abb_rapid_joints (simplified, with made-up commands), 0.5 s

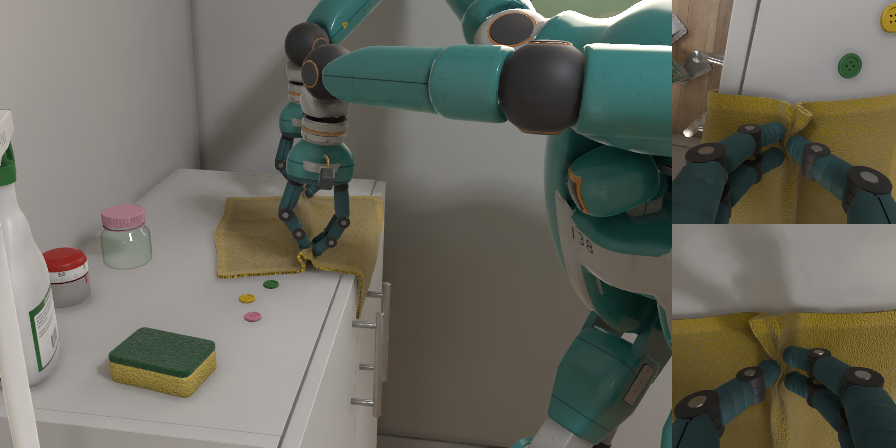R joints 81 139 -88 128 -76 55 38, 255 -520 39, 1 -2 -100, -85 53 -2, 2, tips 0 -12 146, 12 8 147, -12 7 147. L joints 128 -15 -79 44 -87 81 53, 379 -313 39, 7 -7 -100, 85 -52 9, 1, tips 0 11 146, 12 -7 147, -12 -7 148. Torso joints 386. Camera 895 457 429, -54 -75 -37, -81 58 1
T_ROB_R: MoveAbsJ [81.5,138.9,-88.4,128.0,-76.0,54.6,37.5], v10, fine, tool0;
T_ROB_R: g_MoveTo 2.1;
T_ROB_R: Set_thumb [0.0,-11.8,146.0];
T_ROB_R: Set_index [11.5,7.6,146.8];
T_ROB_R: Set_middle [-11.5,7.2,147.1];
T_ROB_L: MoveAbsJ [128.3,-15.0,-79.2,43.6,-87.0,80.7,53.5], v10, fine, tool0;
T_ROB_L: g_MoveTo 1.2;
T_ROB_L: Set_thumb [0.0,11.1,146.1];
T_ROB_L: Set_index [11.5,-7.5,147.2];
T_ROB_L: Set_middle [-11.5,-6.9,147.5];
Set_torso [386.1];

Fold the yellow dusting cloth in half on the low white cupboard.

T_ROB_R: MoveAbsJ [85.5,139.4,-78.5,119.5,-69.7,65.0,32.8], v200, fine, tool0;
T_ROB_R: g_MoveTo 0.0;
T_ROB_R: Set_thumb [0.0,-6.3,144.0];
T_ROB_R: Set_index [11.5,3.4,145.1];
T_ROB_R: Set_middle [-11.5,3.0,145.4];
T_ROB_L: MoveAbsJ [135.3,-8.9,-79.5,53.4,-95.4,72.3,61.7], v200, fine, tool0;
T_ROB_L: g_MoveTo 0.0;
T_ROB_L: Set_thumb [0.0,4.6,143.5];
T_ROB_L: Set_index [11.5,-3.3,145.6];
T_ROB_L: Set_middle [-11.5,-1.4,145.5];
